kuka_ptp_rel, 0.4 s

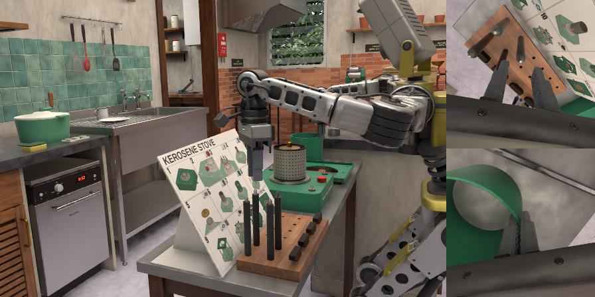R joints 114 75 -120 84 -83 84 63, 426 -490 878, -1 -1 -100, -82 -57 1, 3. L joints 95 87 -78 92 90 -107 -136, 362 514 967, 0 1 -100, 62 -78 0, 32. Torso joints 333. Base. Camera 35 1324 1207, 44 -87 -20, -90 -44 -4

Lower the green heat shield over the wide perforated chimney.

R: PTP_REL {A1 10.73, A2 -1.30, A3 2.16, A4 1.76, A5 2.31, A6 12.37, A7 2.70}
R: GRIP(0.4)
L: PTP_REL {A1 -0.04, A2 -0.01, A3 -0.03, A4 0.02, A5 -0.01, A6 0.06, A7 0.03}
